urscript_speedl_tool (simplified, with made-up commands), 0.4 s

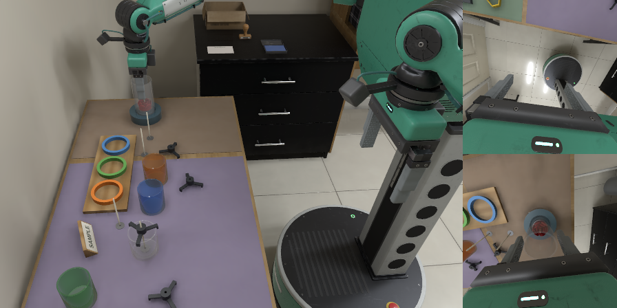R -237 591 955, -1 100 0, -10 0 99, 71. L 244 382 418, 0 100 0, -10 0 99, 110. Camera 1549, 2 66 75, 100 -4 0

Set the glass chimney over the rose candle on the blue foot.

right: speedl(in_tool([0.000, 0.001, -0.098, 0.00, 0.00, 0.00]), a=5)
right: rq_move(89)
left: speedl(in_tool([0.000, 0.000, 0.000, 0.00, 0.00, 0.00]), a=5)
left: rq_move(0)
